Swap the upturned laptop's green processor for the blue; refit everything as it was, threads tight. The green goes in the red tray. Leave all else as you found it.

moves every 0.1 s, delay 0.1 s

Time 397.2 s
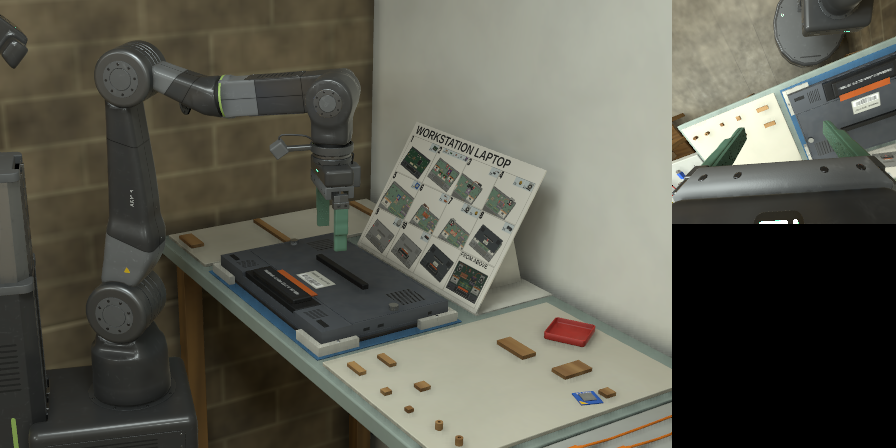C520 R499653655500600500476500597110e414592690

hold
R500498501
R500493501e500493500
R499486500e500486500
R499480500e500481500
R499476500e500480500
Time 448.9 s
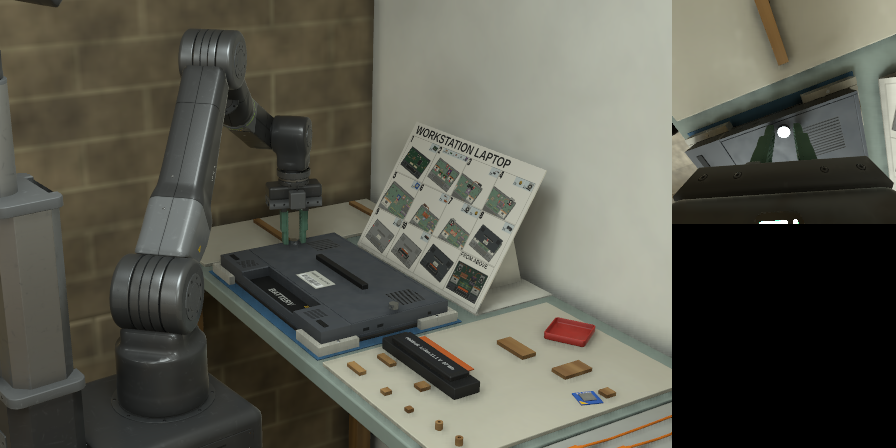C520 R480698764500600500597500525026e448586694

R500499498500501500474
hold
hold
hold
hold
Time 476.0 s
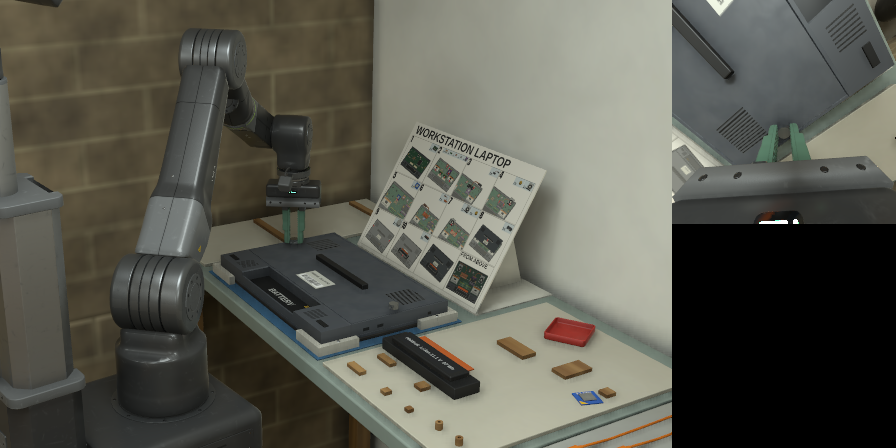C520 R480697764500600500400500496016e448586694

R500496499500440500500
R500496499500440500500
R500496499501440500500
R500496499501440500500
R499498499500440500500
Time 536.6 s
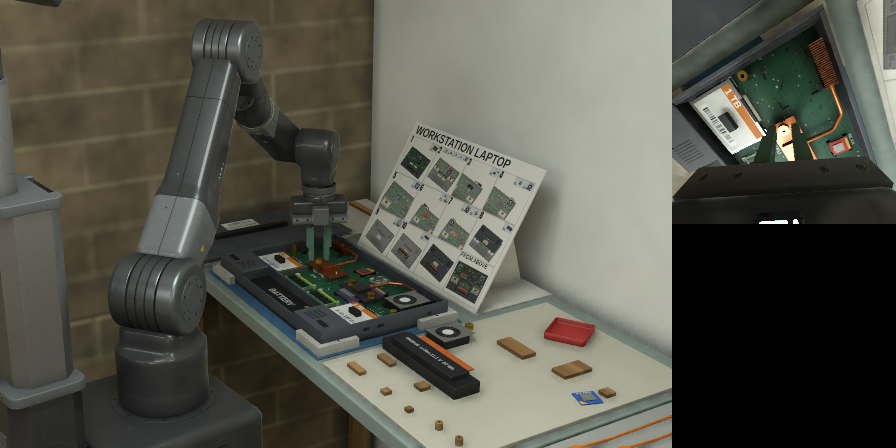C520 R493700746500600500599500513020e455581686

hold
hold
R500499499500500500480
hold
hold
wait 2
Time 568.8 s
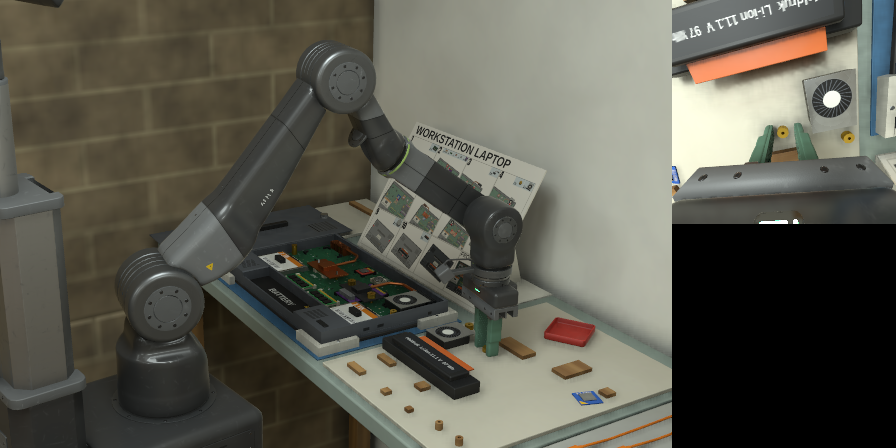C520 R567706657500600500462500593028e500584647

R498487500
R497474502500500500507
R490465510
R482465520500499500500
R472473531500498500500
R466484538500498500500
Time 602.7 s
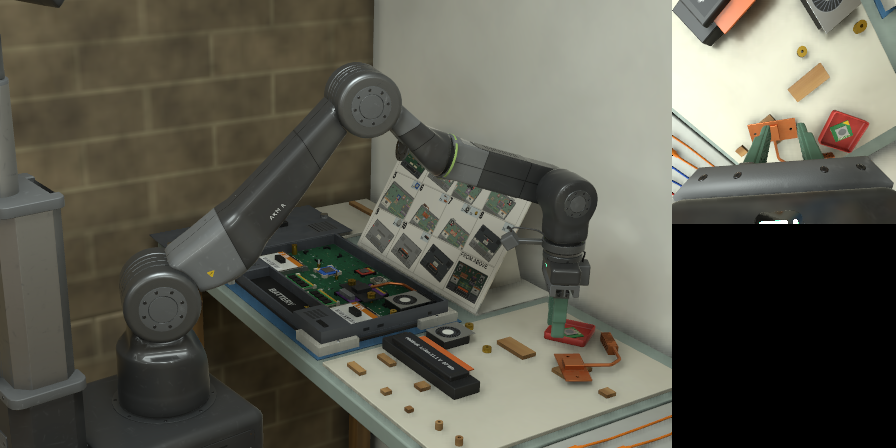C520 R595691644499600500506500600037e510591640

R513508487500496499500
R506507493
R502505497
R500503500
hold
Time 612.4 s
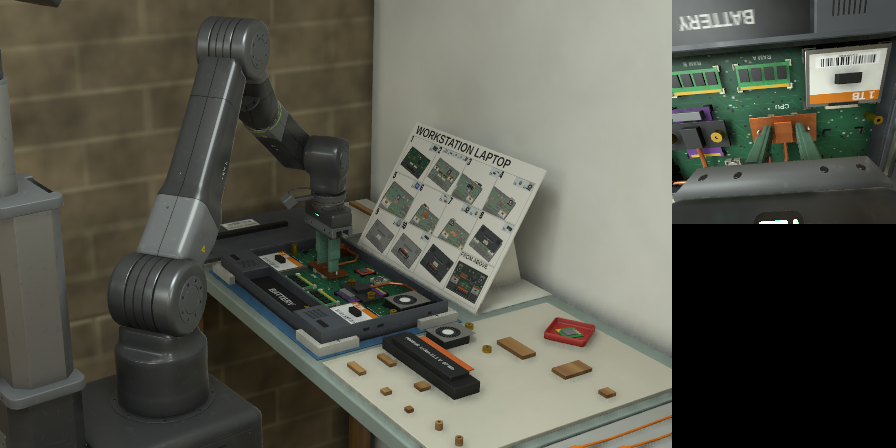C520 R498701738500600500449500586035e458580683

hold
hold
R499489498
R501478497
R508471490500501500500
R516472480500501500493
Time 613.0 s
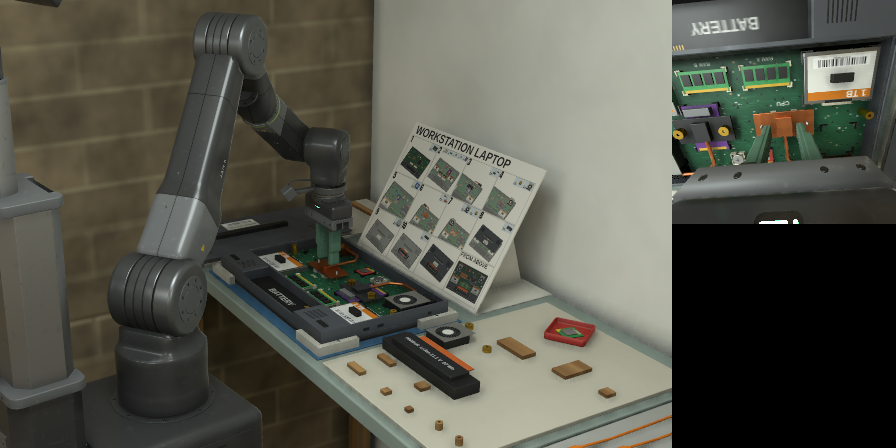C520 R498695737500600500449500586035e457578680

R525481469500502500500
R531490462500502500500
R535496459500502500500
R535498459500502500500
R535499459500502500500
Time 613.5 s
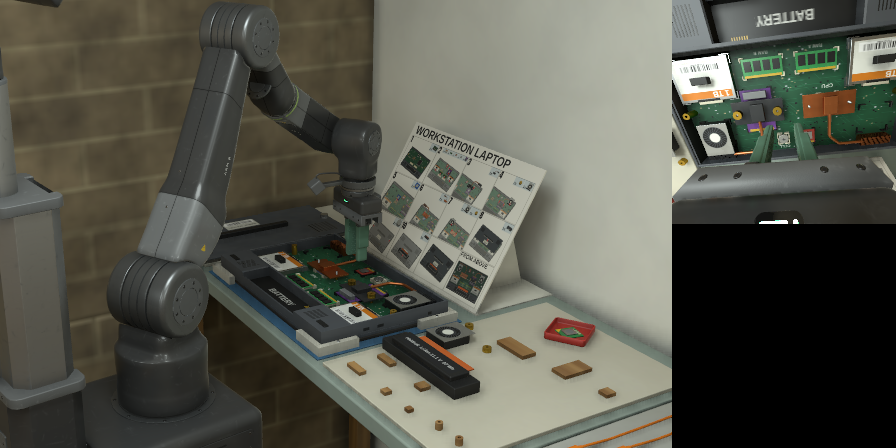C520 R514689720499600500452499588028e462572669

R534500459499502499500
R534499458499502499500
R534499459500502500500
R534499459500502500500
R534500459500502499500
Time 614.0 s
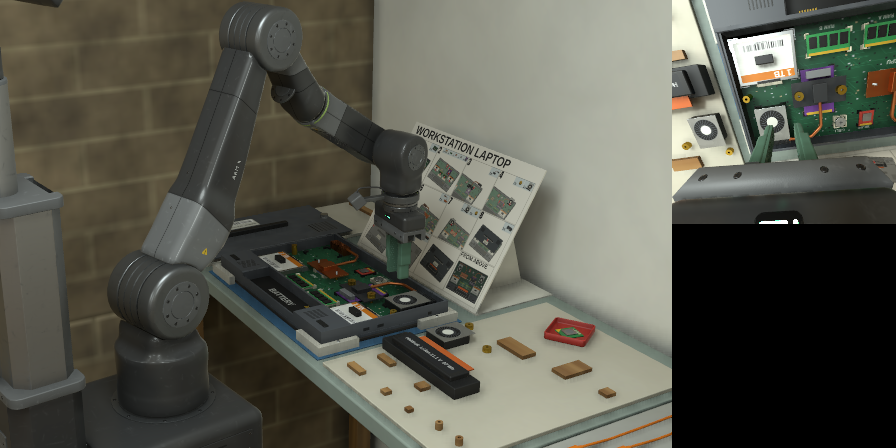C520 R532689698499600501456499590028e471571660

R534499459500502499500
R534499459499502500500
R534500459499502500500
R534501460500503499500
R534502460
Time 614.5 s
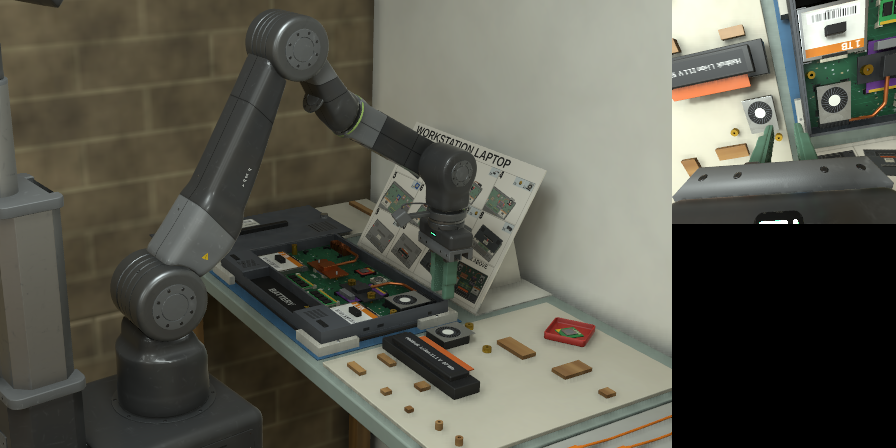C520 R551689676499600500459499591028e481573652

R533505461499502500500
R528511466499502500500
R522515474
R513515484
R506514491
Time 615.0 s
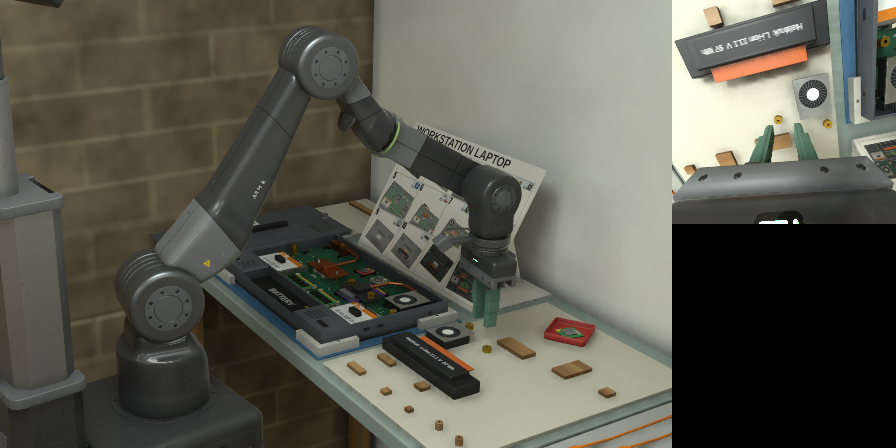C520 R566694658499600500462500592028e494578646

R501510497
R499507499500501500500
R499503500
hold
hold
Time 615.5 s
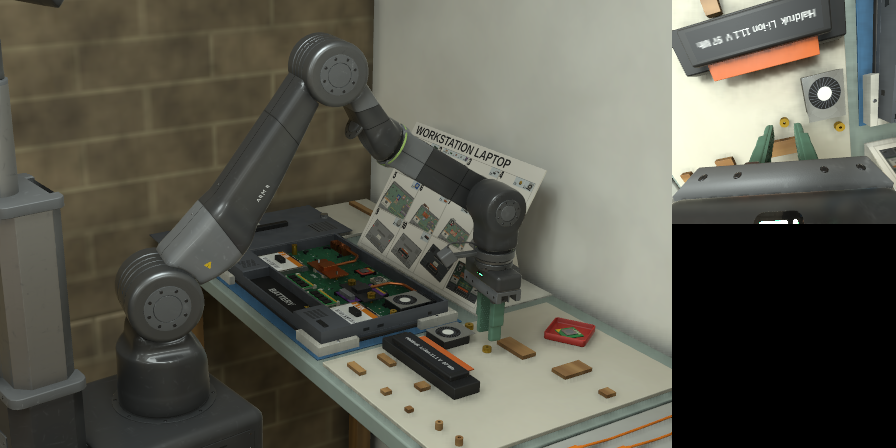C520 R568699657499600500463500593028e497581646

hold
hold
R498499500
R498499501
R498499501
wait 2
R499508500
R499516500
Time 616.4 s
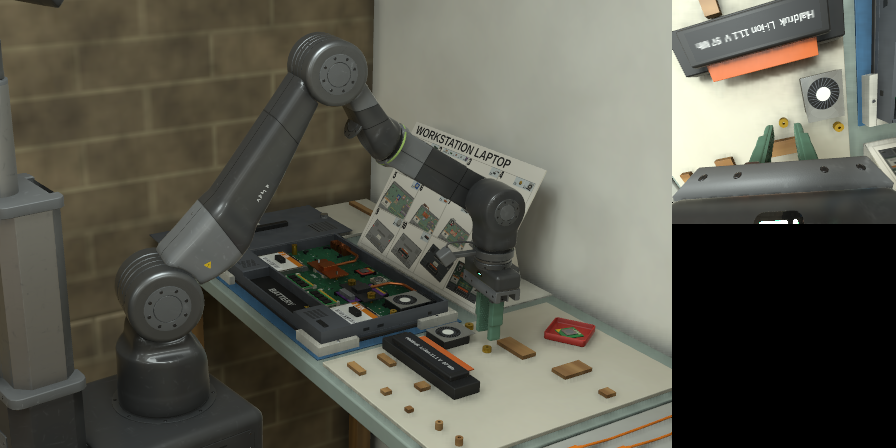C520 R567699657499600500463500593028e497581646

R499516500
R499511500
R499506500
R499504500
hold
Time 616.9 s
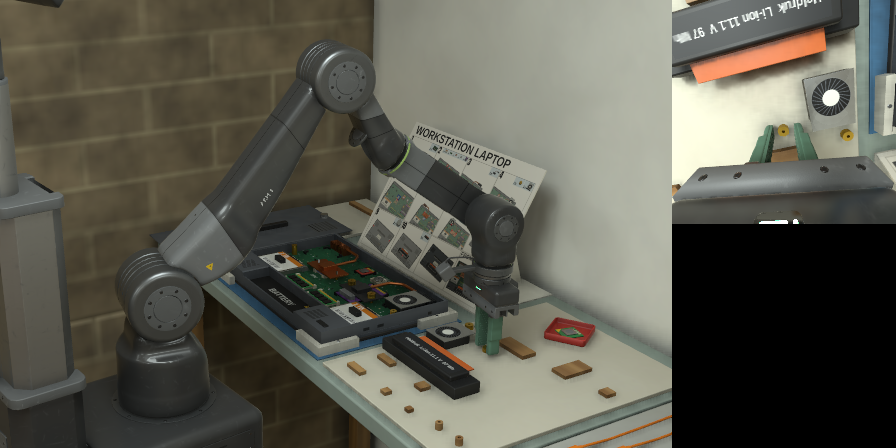C520 R567706657499600500463500593028e500584647

hold
R499499500500500499472
hold
hold
hold
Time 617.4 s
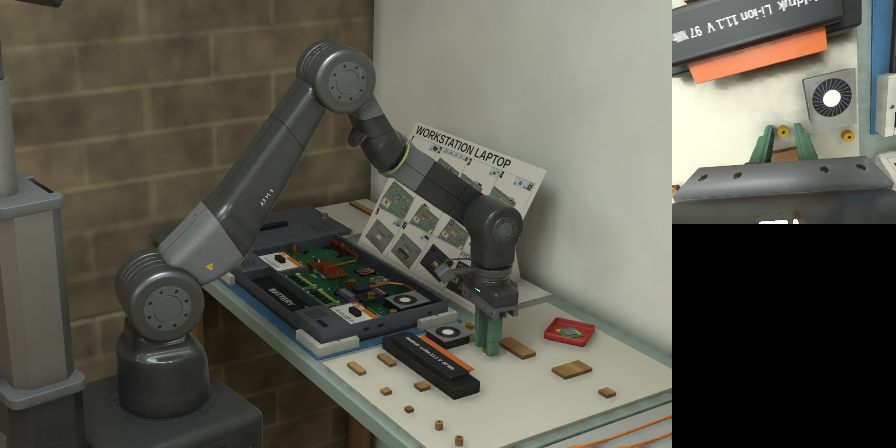C520 R567706657500600500463500593020e500584647

hold
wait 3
R499488500
R497476501500498500500
R491466508500490500500
R484465518500480500500
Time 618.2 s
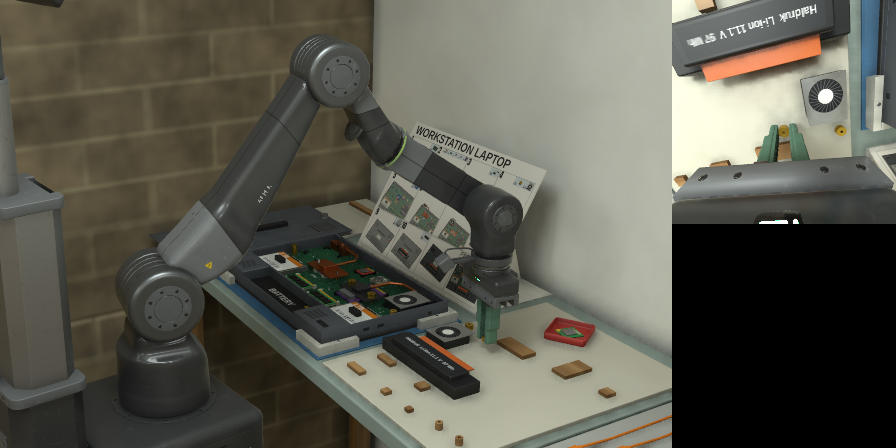C520 R567700658500600500460500592014e498581646

R476471528500468500500
R470482535500460500500
R467491538500456500500
R466496539500456500500
R466499538500456501500
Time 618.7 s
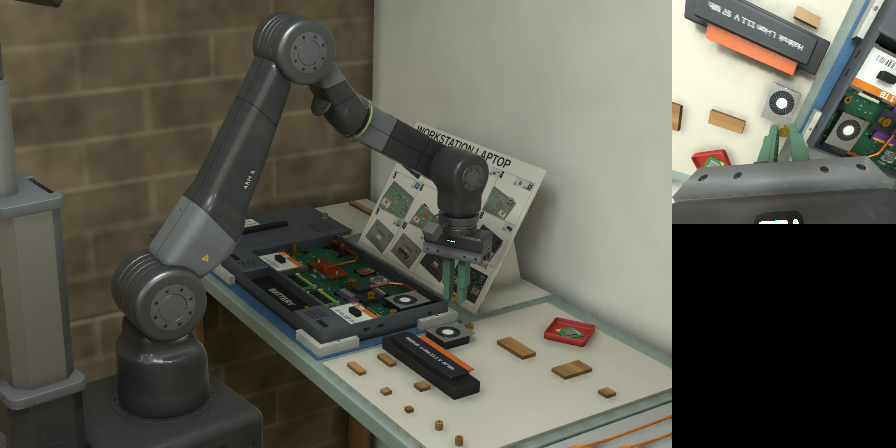C520 R553689675500600500411500546014e484573650

R466499538500455501500
R467499538500455500500
R467499538501456500500
R467499538501456500500
R467499538500456500500
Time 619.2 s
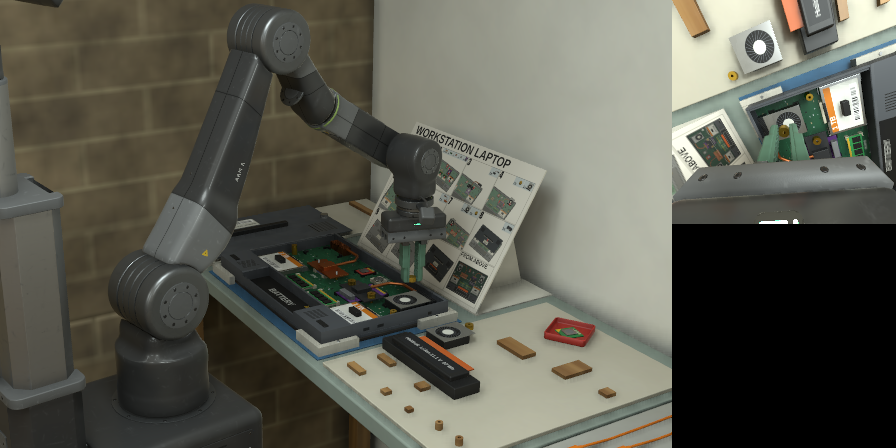C520 R535689696500600500406500465014e474571658

R467499538500455500500
R467500538501455500500
R467500538501456500500
R467499538500456500500
R467499538500456501500
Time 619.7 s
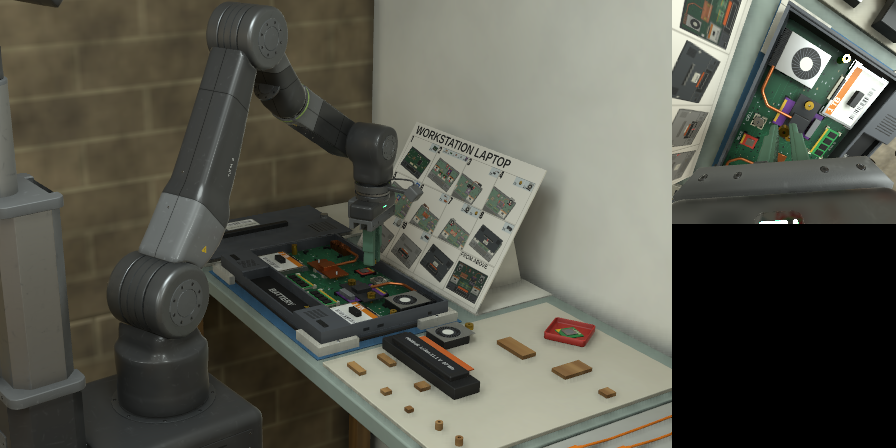C520 R517689717501600500463500407014e465572666

R467499537500456501500
R467500537501455500500
R468500537501456500500
R471502533500461500500
R475503528500467501500
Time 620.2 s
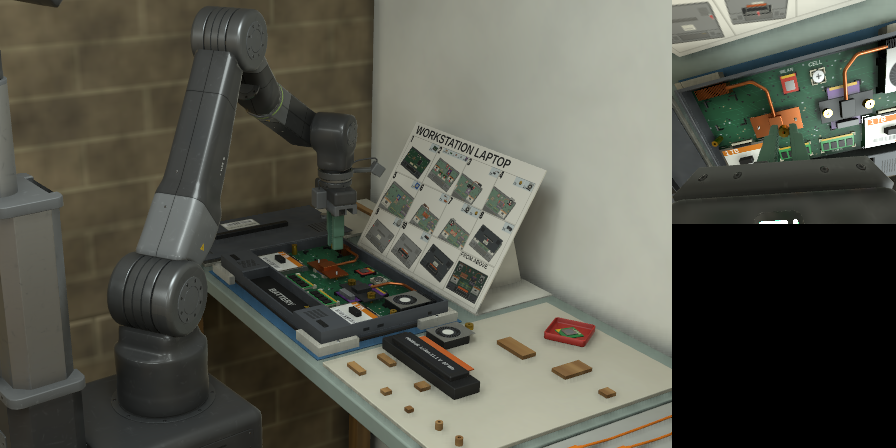C520 R502689736500600500537499407014e457575676

R482504520501475501500
R488504512501484500500
R494505505501492500500
R498506501
hold
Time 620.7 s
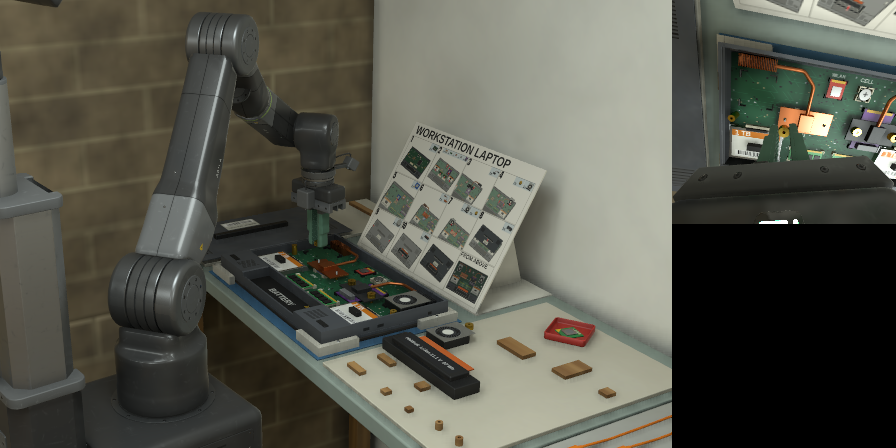C520 R493692746500600500571500429014e454578682

R500500499500500500500
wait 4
R500499498
R501499497
hold
hold
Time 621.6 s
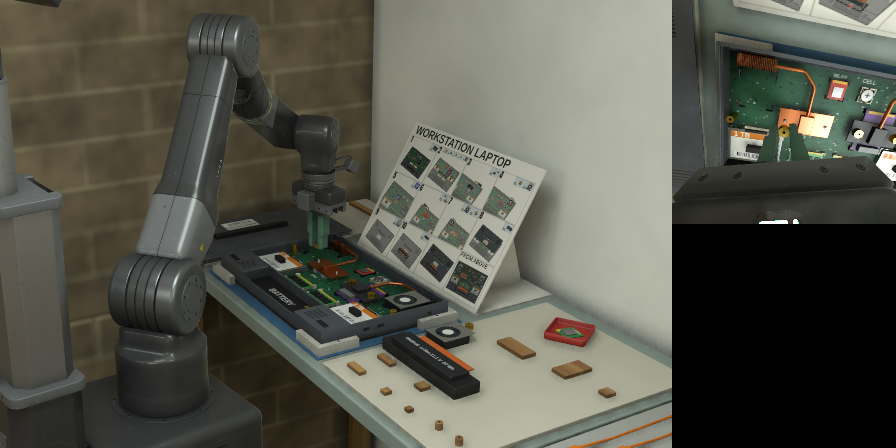C520 R493693746500600500571500430014e454578683

hold
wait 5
R500508499
R500516499
R500516499
R500512498
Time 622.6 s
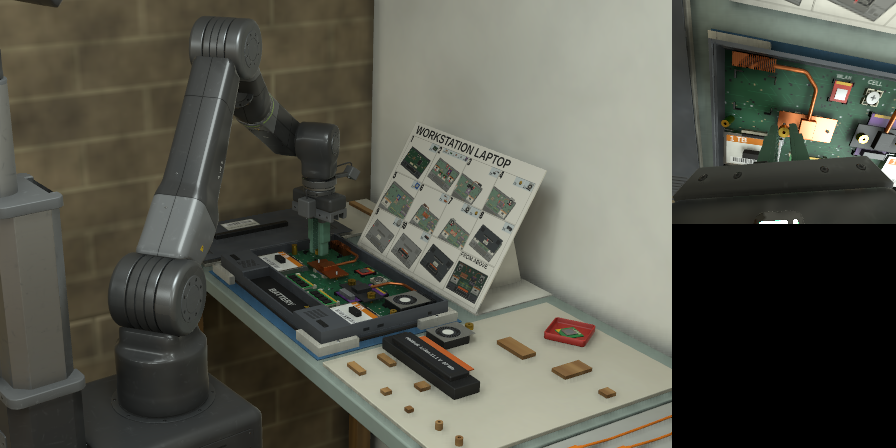C520 R493697746500600500571500429014e455580684

R499507498
R499504498
hold
hold
R500500499500525500500
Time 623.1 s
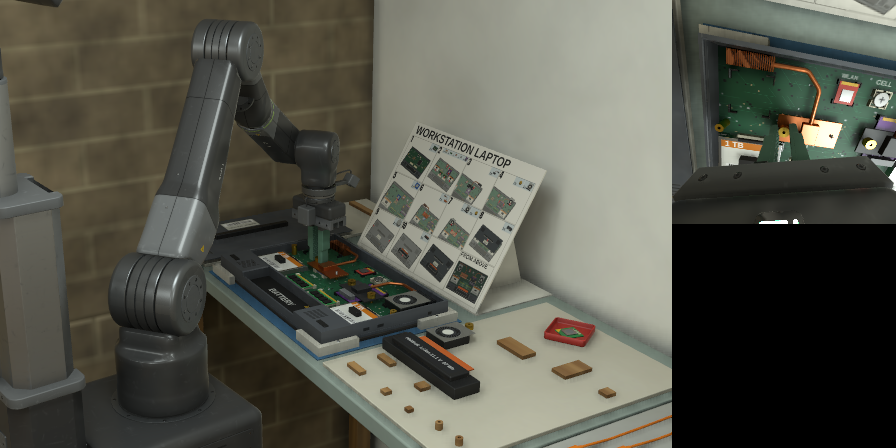C520 R493700746500600500571500429014e455581686

R500500499500550500500
R500500499500559500500
R500500499500560500500
R500500498500560500500
R500500498500560500500
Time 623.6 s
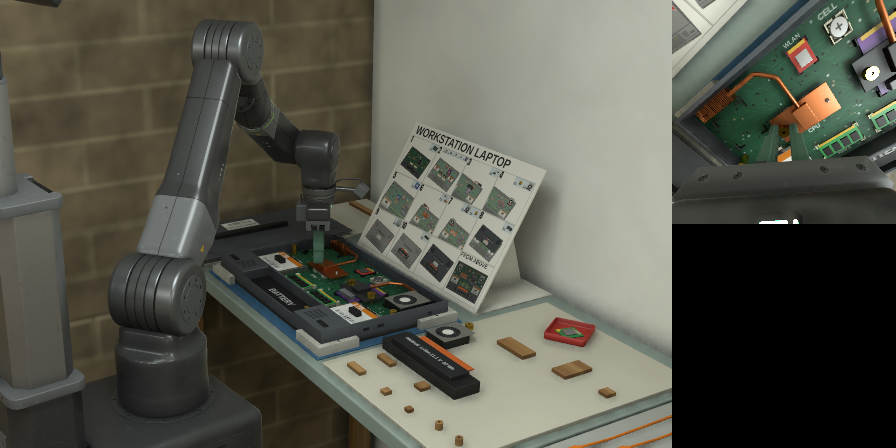C520 R493700746500600500487500401014e456581686

R500500498500560500500
R500500498500560500500
R500500498500560500500
R500500498500560500500
R500500498500560500500
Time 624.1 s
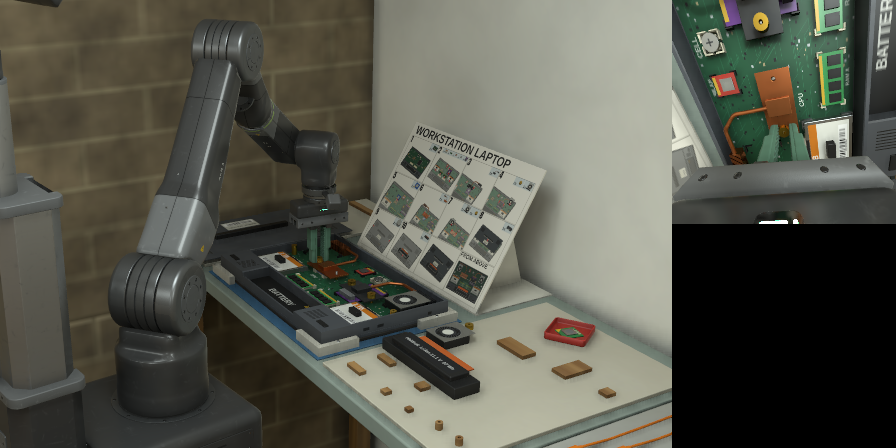C520 R493700746500600500405500469014e455581686

R500500498500560500500
R500500498500560500500
R500500498500560500500
R500500498500560500500
R500500498500560500500
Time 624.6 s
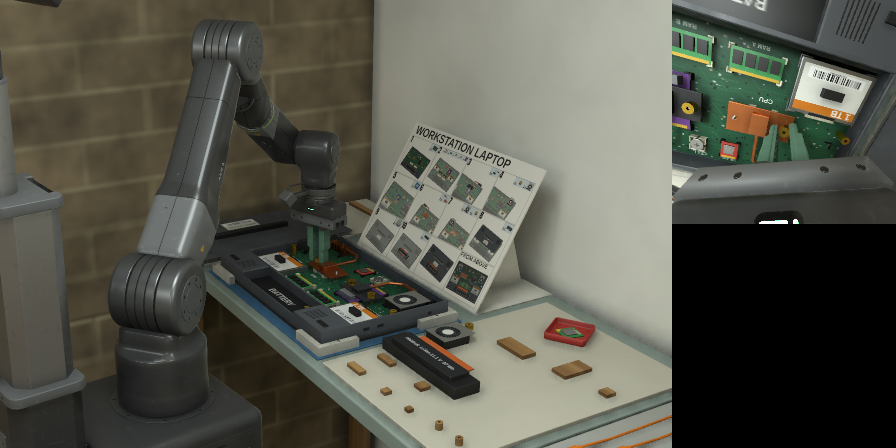C520 R493700746500600500430500572014e455581686

R500500498500560500500
R500500498500560500500
R500500498500560500500
R500500498500560500500
R500500498500560500500
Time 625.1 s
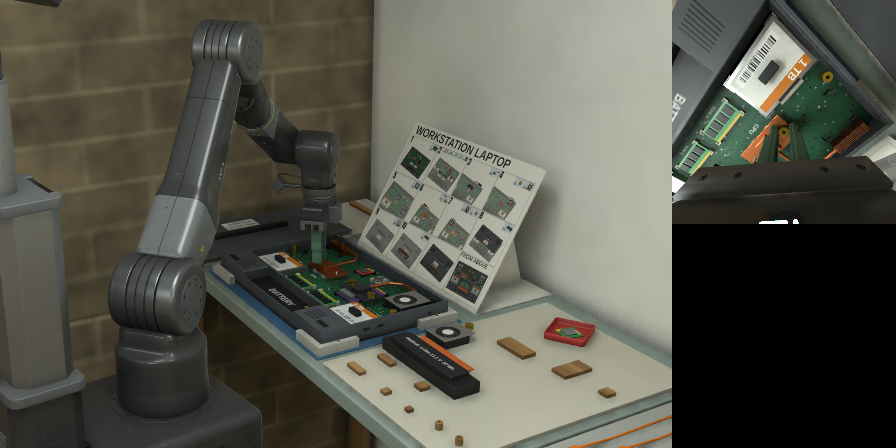C520 R493700746500600500534500594014e455581686

R500500498500560500500
R500500498501560500500
R500500498500555500510
R500500498500535500506
hold
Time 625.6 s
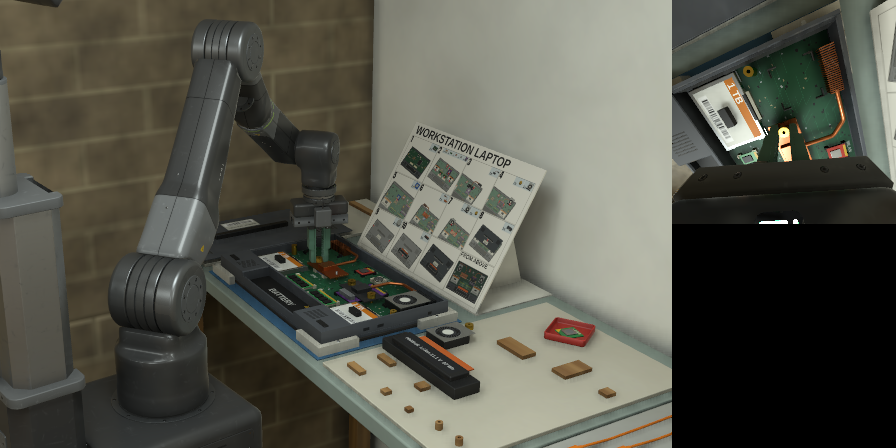C520 R493700746500600500598500517015e456581686

hold
R500499499500496500500
R500498499500475500500
R500498499500453500500
R499498499501442500500
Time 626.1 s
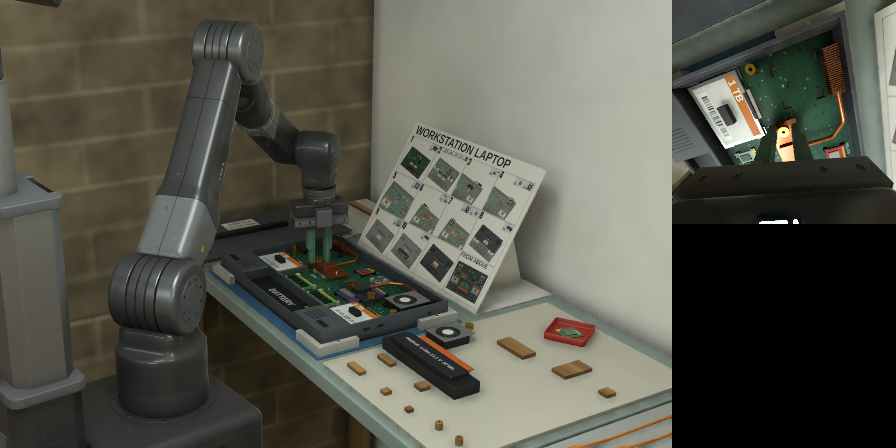C520 R493701746500600500593500537020e456582686

R499498499501440500500
R500499499500440500500
R500499499500440500500
R500499499500440500500
R500499498500440500500
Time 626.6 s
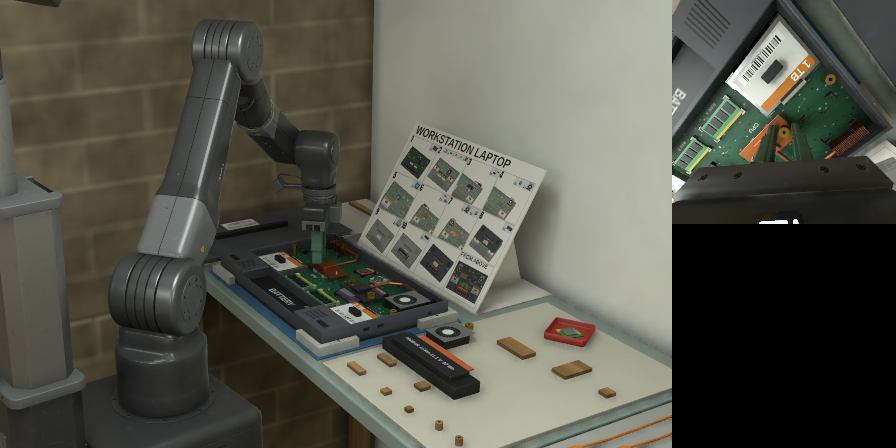C520 R493700746500600500508500600020e455581686

R500499499500440500500
R500499499500440500500
R500499499500440500500
R500499498500440500500
R500499498500440500500
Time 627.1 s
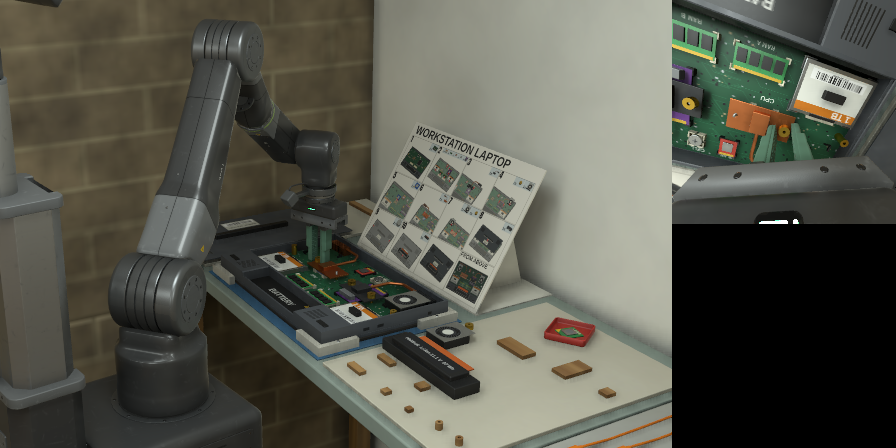C520 R493700746500600500414500550020e456581686

R500499499500440500500
R500499499500441500500
R499500499500441500500
R499500498501440500500
R500499499501440500500
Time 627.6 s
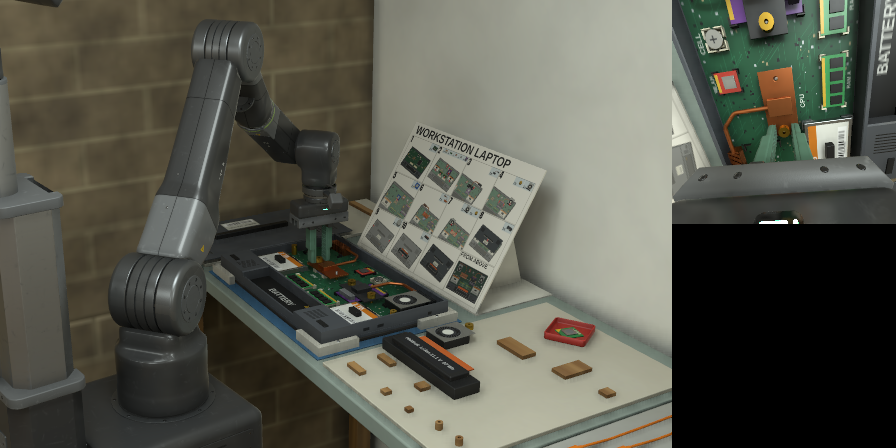C520 R493700746500600500411500454020e456581686

R500498499500440500500
R500499499500440499500
R500500498500440500500
R500499498500440500500
R500499499501440500500
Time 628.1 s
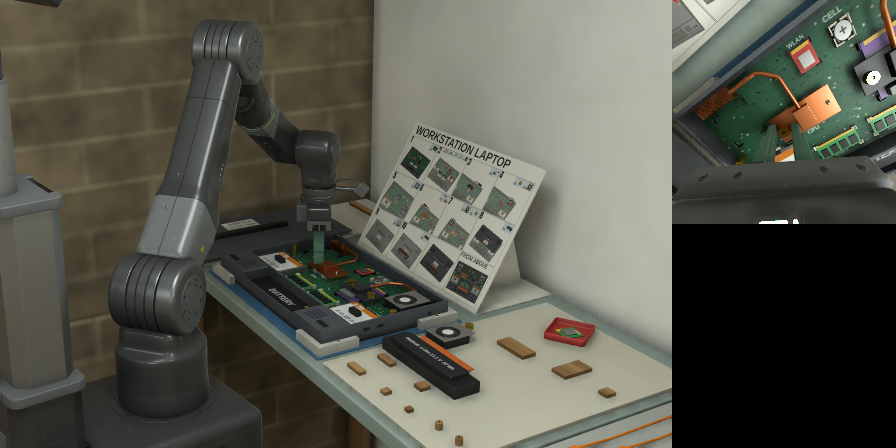C520 R493700746500600500503500400020e456581686

R500499499501444500480
R500499499500465500500
R500499499500487500500
hold
hold
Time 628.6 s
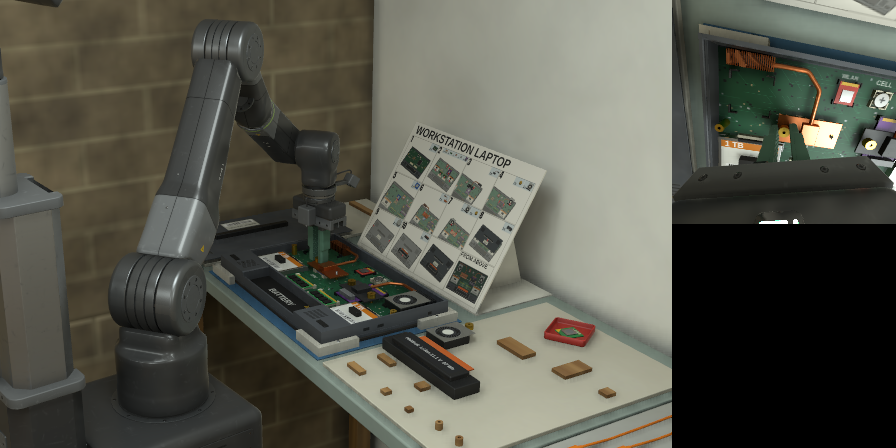C520 R493700746500600500571500430015e456581686

hold
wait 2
R500499498500525500500
R500499498500550500500
R500499498500559500500
R500499498500560500500
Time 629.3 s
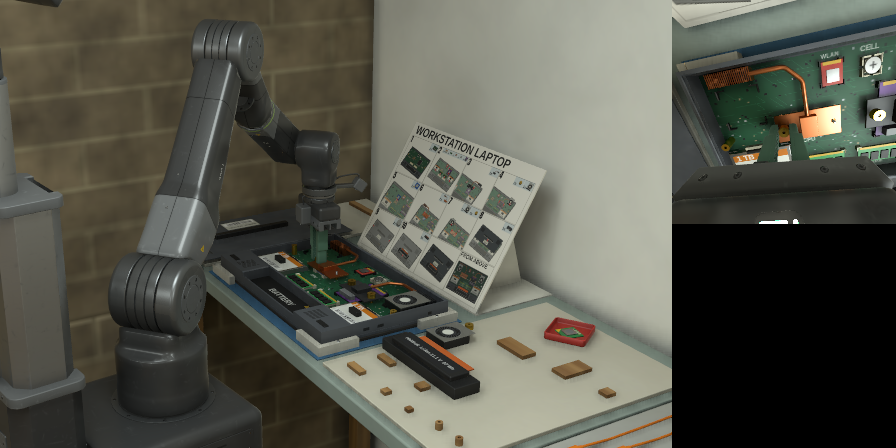C520 R493700746500600500531500405014e456581686

R500499498500560500500
R500499498500560500500
R500499499500560500500
R500499499500560500500
R500499499500560500500
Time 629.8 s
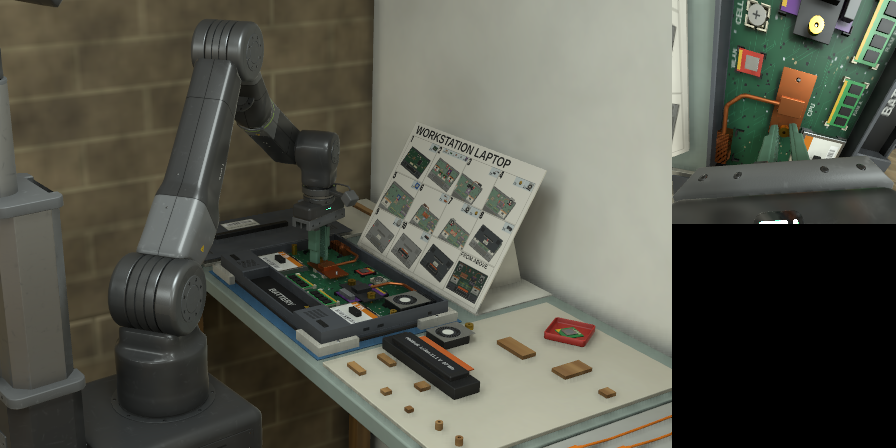C520 R493700746500600500428500430014e456581686

R500499499500560500500
R500499499500560500500
R500499499500560500500
R500499499500560500500
R500499499500560500500
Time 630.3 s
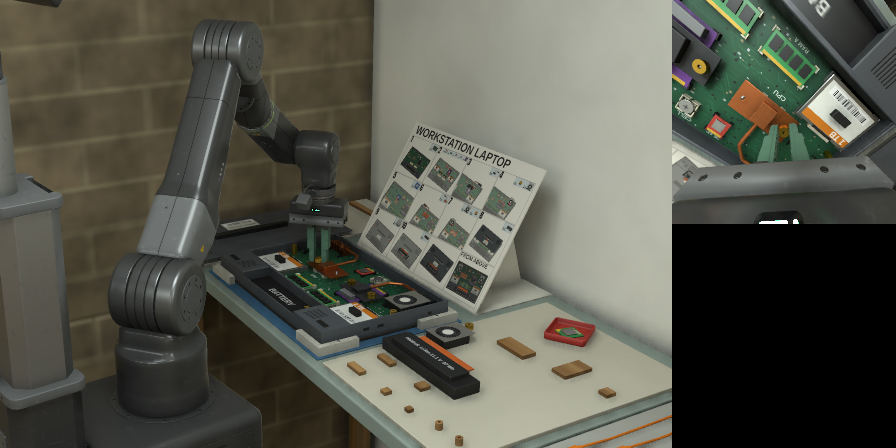C520 R493700746500600500406500535014e456581686

R500499499500560500500
R500499499500560500500
R500499499500560500500
R500499498500560500500
R500499498500560500500
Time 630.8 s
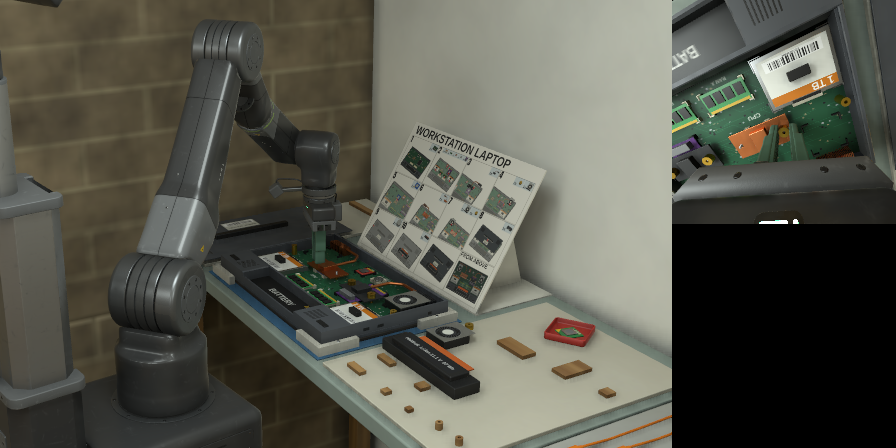C520 R493700746500600500490500600014e456581686

R500499498500560500500
R500499498500560500500
R500499498500560500500
R500499498500560500500
R500499498500556500510
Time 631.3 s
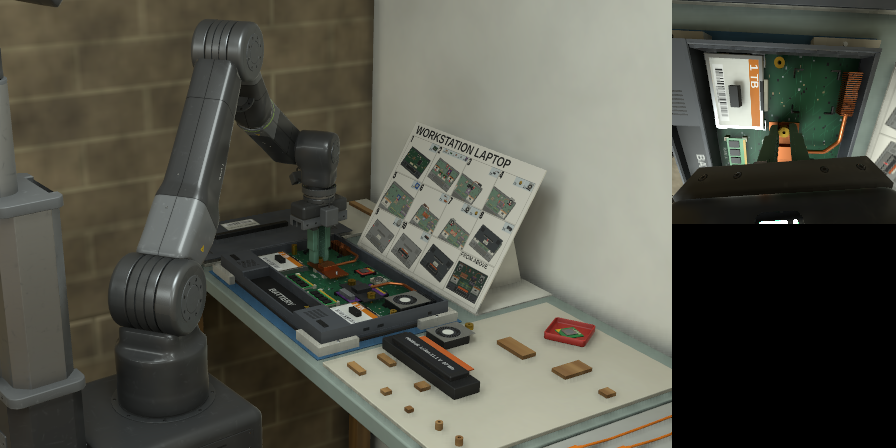C520 R493701746500600500585500552014e456581686

R500499498500535500506
hold
R500499498500502500500
hold
hold
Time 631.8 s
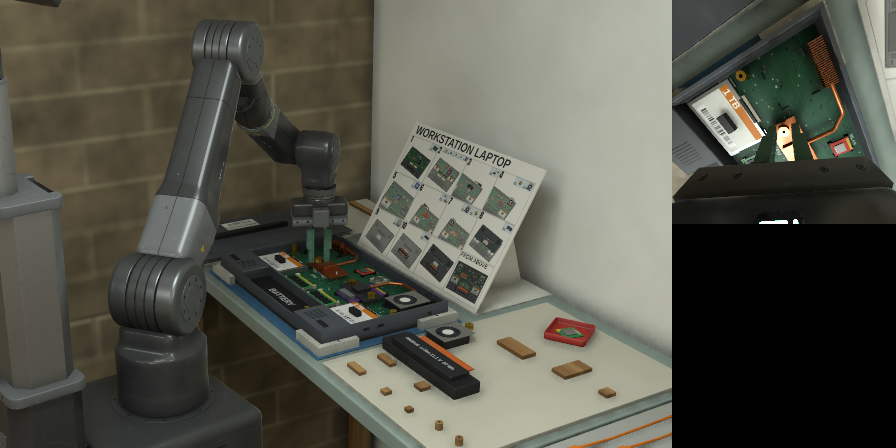C520 R493701746500600500599500512020e456581686

R500499499500495500500
R500499499500475500500
R500499499500453500500
R499499499500442500500
R499499499500440500500
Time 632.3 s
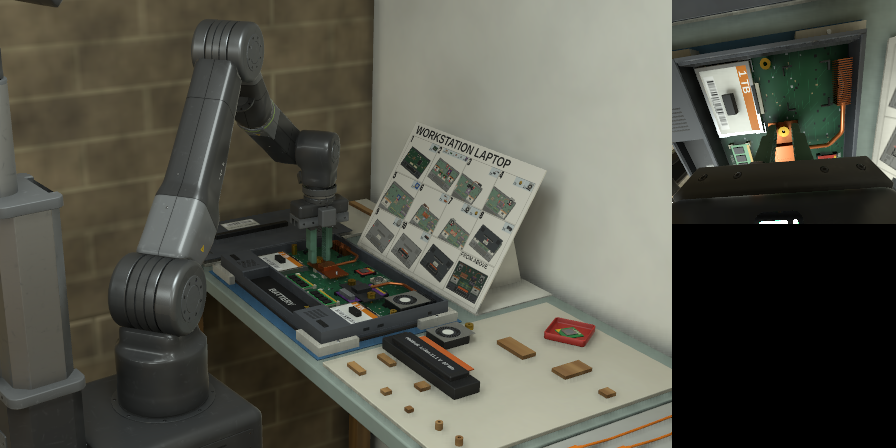C520 R493700746500600500583500556020e456581686

R500499499500440500500
R500499499500440500500
R500500498500440500500
R500500498500440500500
R500499499500440500500
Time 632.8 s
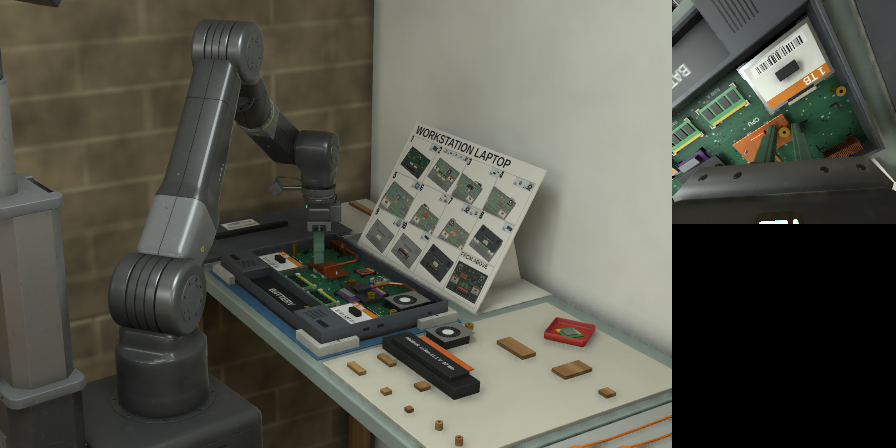C520 R493701746500600500497500600020e455581686

R500499499500440500500
R500499499500440500500
R500499499500440500500
R500499499500440500500
R499499498500440500500
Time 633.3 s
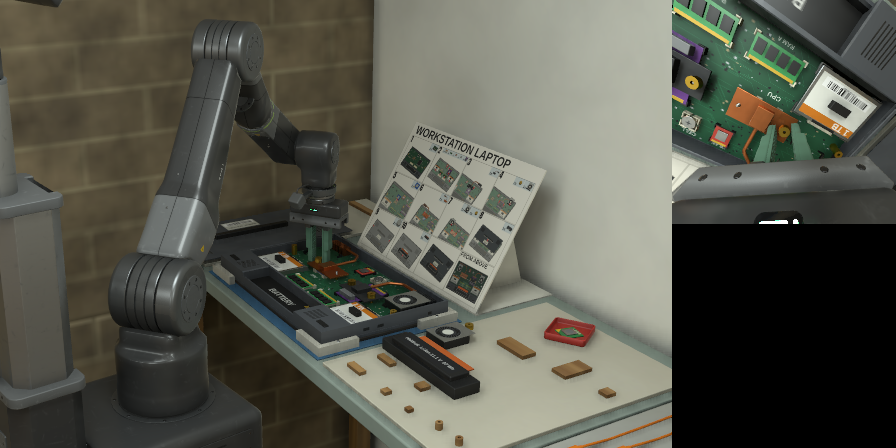C520 R493701746500600500405500530020e455581686

R499499498500440500500
R500499499500440500500
R500499499500440500500
R500499499500440500500
R500499499500440500500
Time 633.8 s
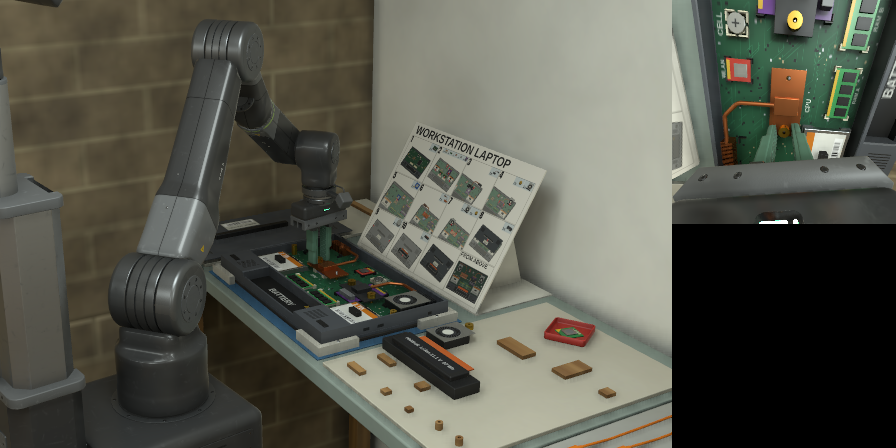C520 R493701746500600500424500435020e456581686

R500499499500441500500
R500499498500441500500
R500499498501440500500
R500499499501440500500
R500499499500444500480
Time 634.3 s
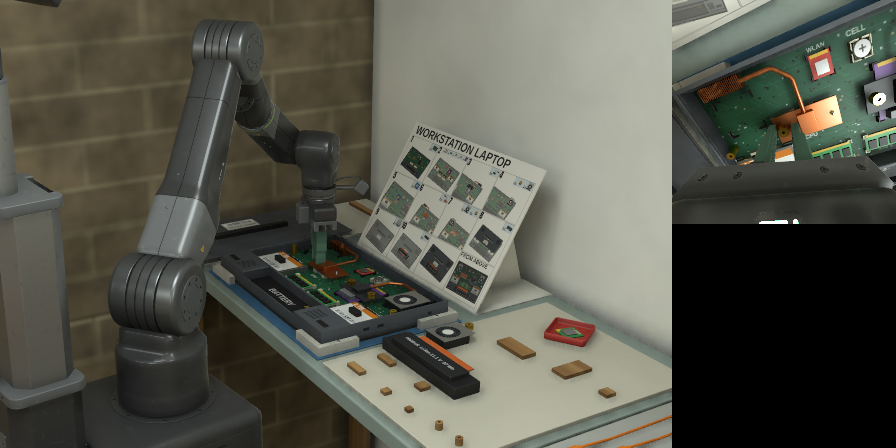C520 R493701746500600500535500406020e456581686

R499499499500465500500
R499499499500487500500
hold
hold
hold
R500499498500525500500
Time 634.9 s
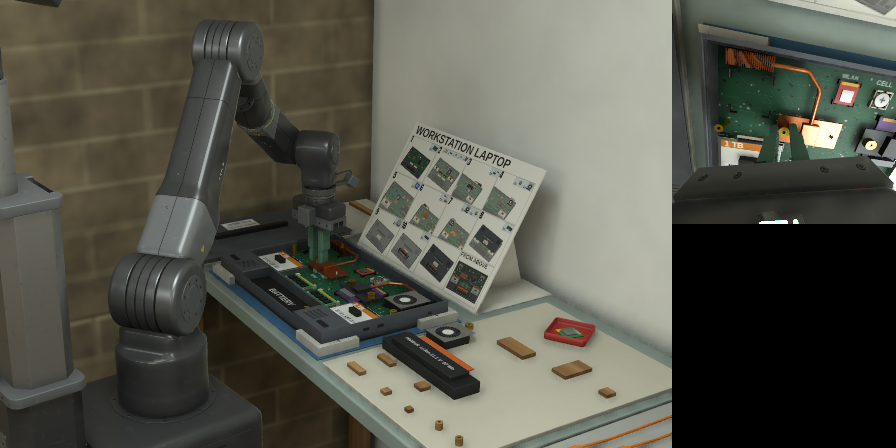C520 R493701746500600500571500430014e456581686

R500499498500550500500
R500499498500559500500
R500499498500560500500
R500499498500560500500
R500499498500560500500
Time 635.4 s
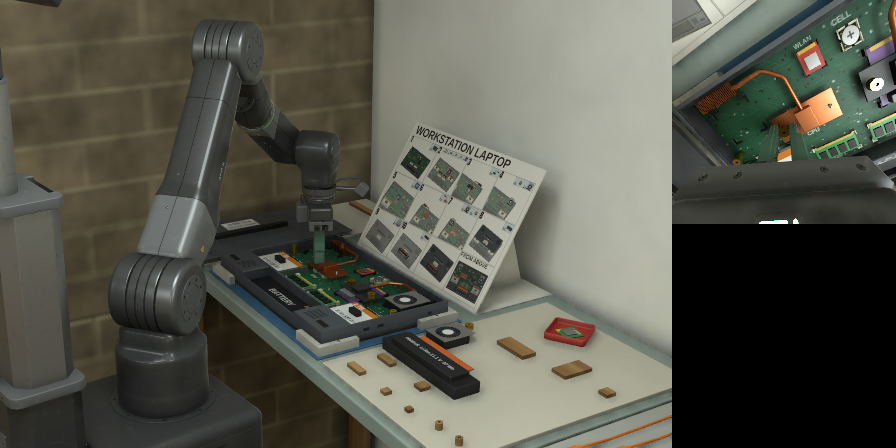C520 R493701746500600500498500400014e456581686

R500499499500560500500
R500499499500560500500
R500499499500560500500
R500499499500560500500
R500499498500560500500
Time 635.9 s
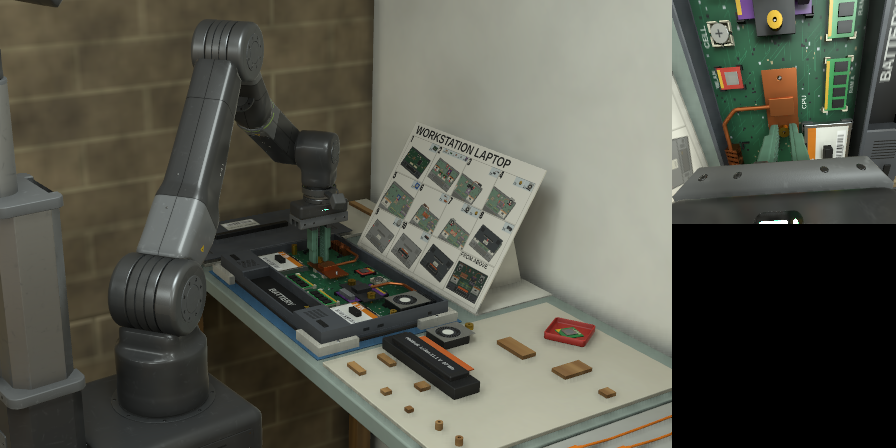C520 R493701746500600500409500458014e456581686

R500499498500560500500
R500499498500560500500
R500499498500560500500
R500499498500560500500
R500499498500560500500
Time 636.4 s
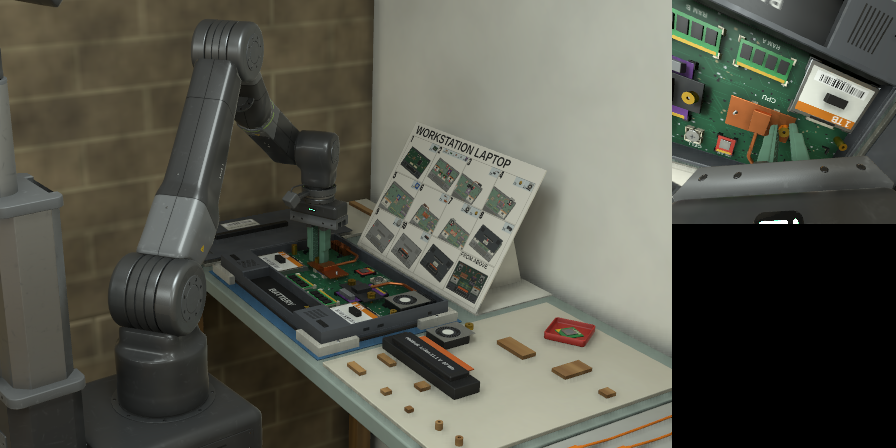C520 R493701746500600500423500564014e456581686

R500499499500560500500
R500499499500560500500
R500499498500559500500
R500499498500559500500
R500499498500560500500
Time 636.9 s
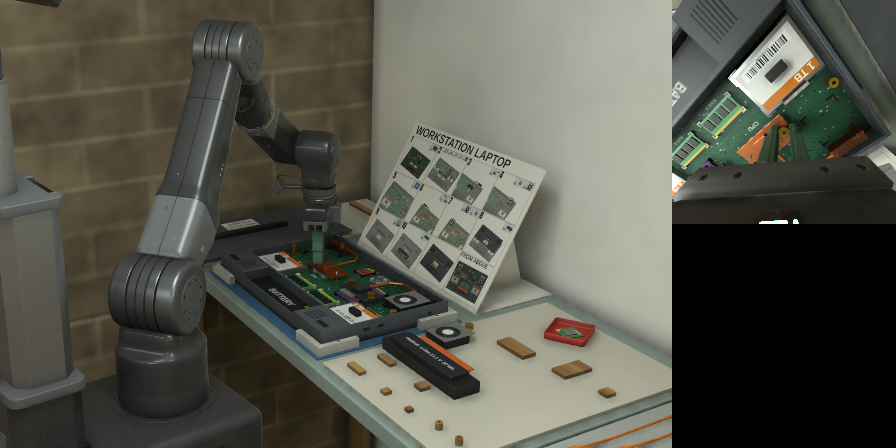C520 R493701746500600500523500597014e456581686

R500499498500560500500
R500499498500560500500
R500499498500556500510
R500499498500535500506
R500499498500513500500
